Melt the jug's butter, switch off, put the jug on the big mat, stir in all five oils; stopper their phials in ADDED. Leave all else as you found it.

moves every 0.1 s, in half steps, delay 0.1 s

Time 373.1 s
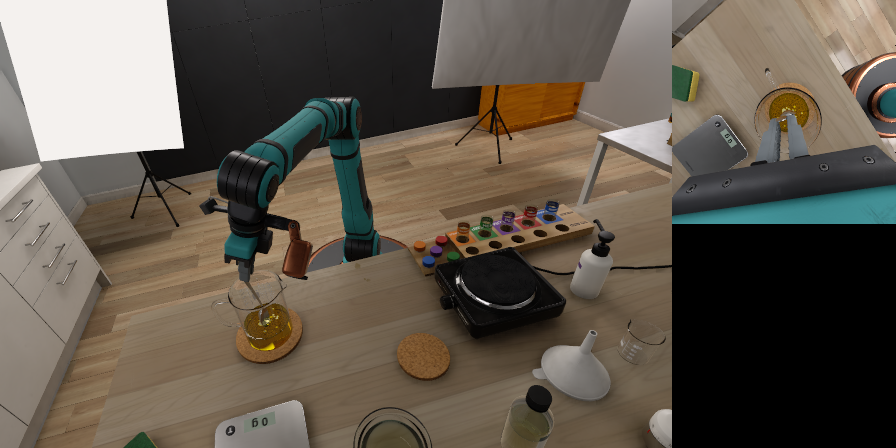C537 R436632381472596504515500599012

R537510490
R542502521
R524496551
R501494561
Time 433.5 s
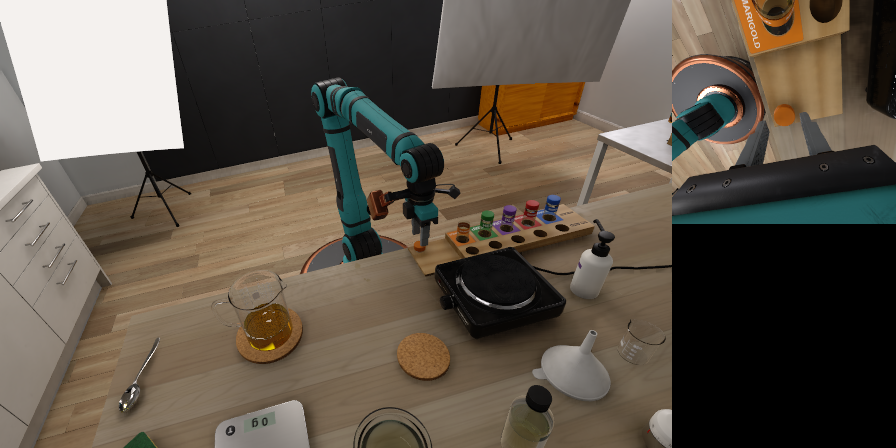C537 R538666445500600500523500403045

R500536502
R500536502
R500524502
hold
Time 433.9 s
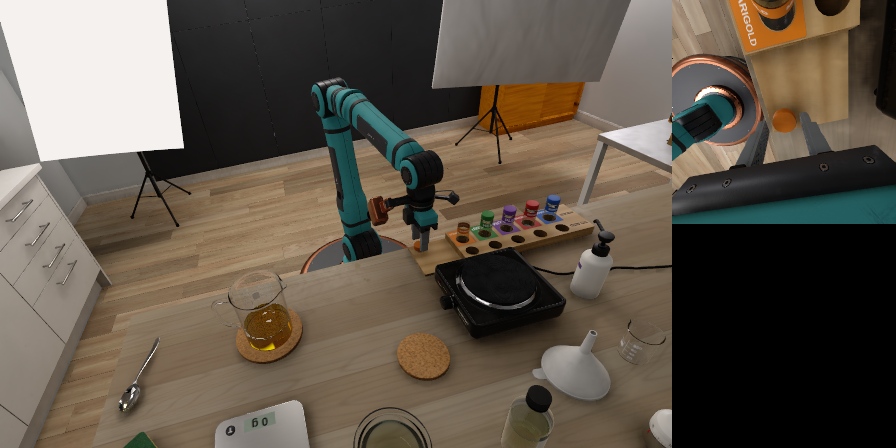C537 R538672445500600500523500403045

hold
R500498502500500500460
R500498502500500500460
R500498502500500500466
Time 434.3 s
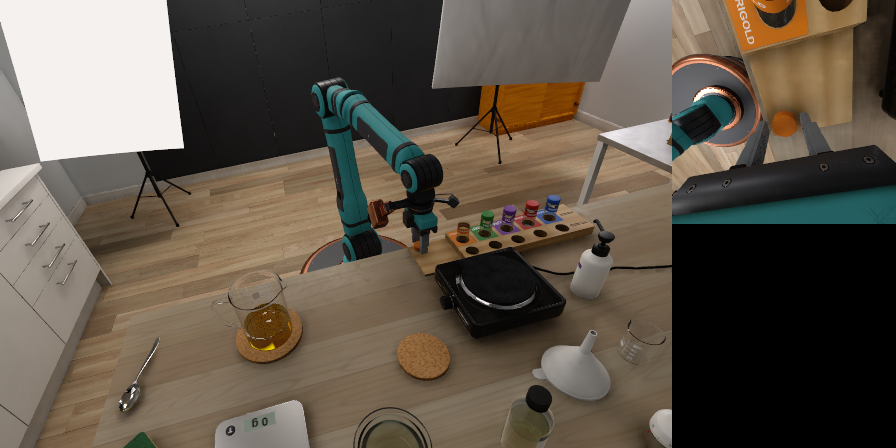C537 R538673445500600500523500403032

hold
R500494502
R498478502
R502454502
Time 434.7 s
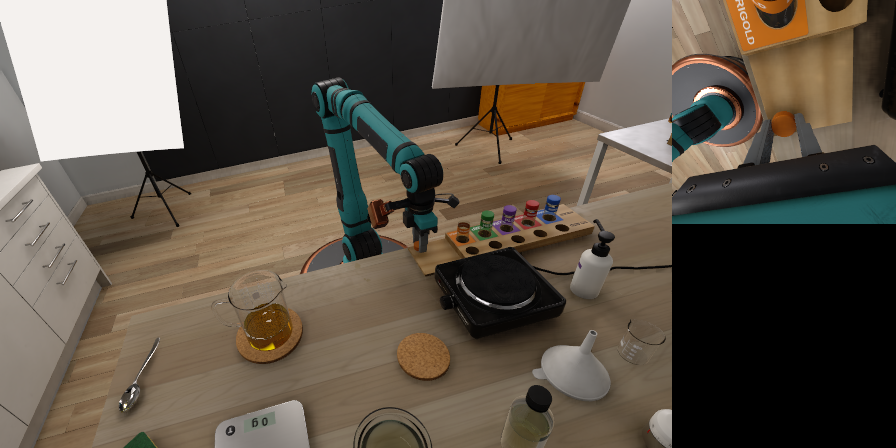C537 R538673445500600500523500403031

R514422502
R532400504
R564404505
R596424509
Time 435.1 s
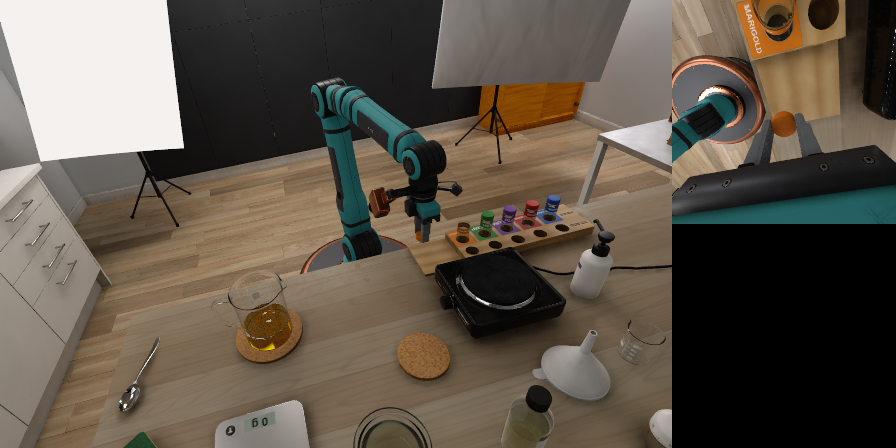C537 R541659445500600500523500403031

R620448509
R624466510
R602488509
R570506508
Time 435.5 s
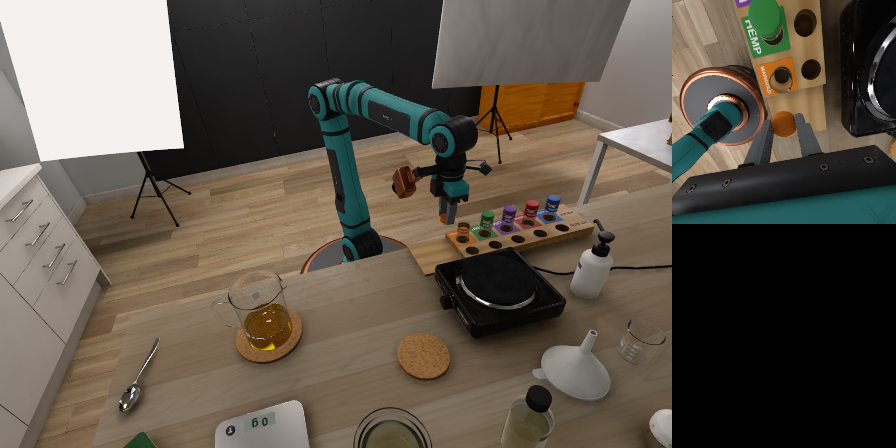C537 R561650446499600500523500403031

R536512506
hold
R504502502
hold
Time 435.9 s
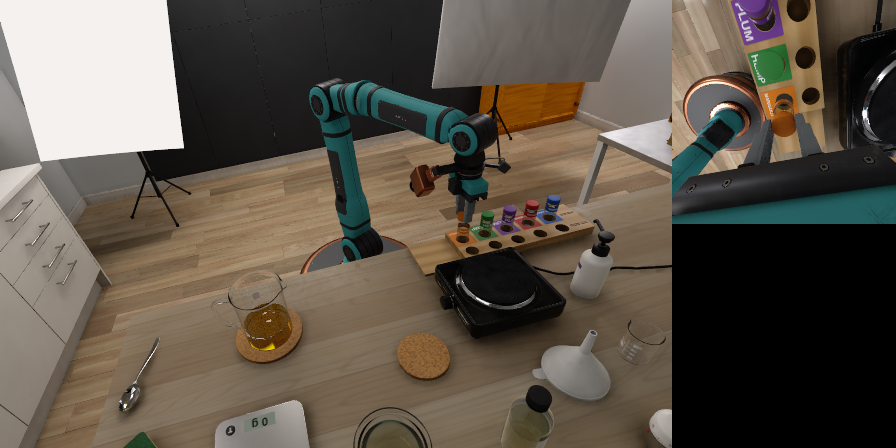C537 R568652447500600500523500403031

hold
hold
hold
hold
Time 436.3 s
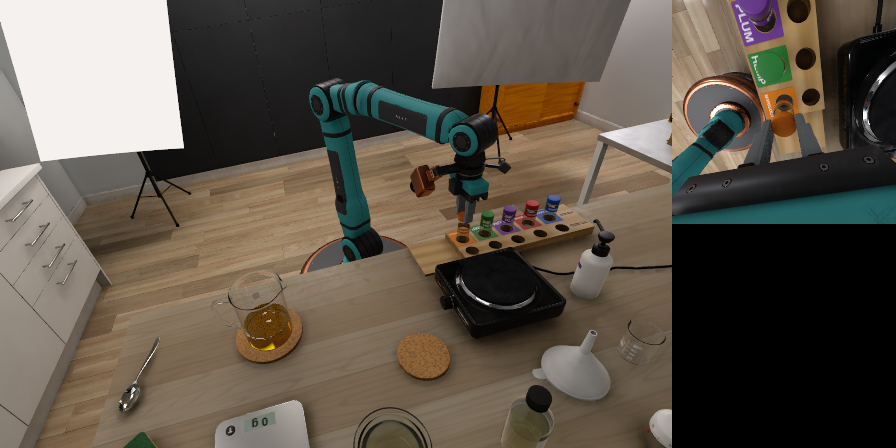C537 R568652447500600500523500403031

hold
R502506502
R504516502
R504526502
